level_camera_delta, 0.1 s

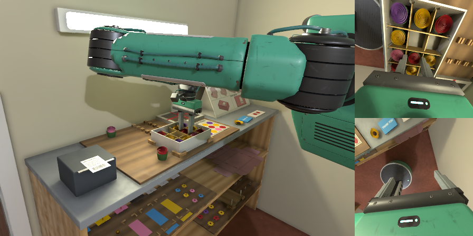R 577 122 1030, 0 100 0, 82 0 57, 110. L 48 334 825, 1 100 0, -74 1 67, 37. Base. Camera 1195, 2 33 94, 100 -4 0

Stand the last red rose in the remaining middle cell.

R500500500 L496488494500500500500 B500500500
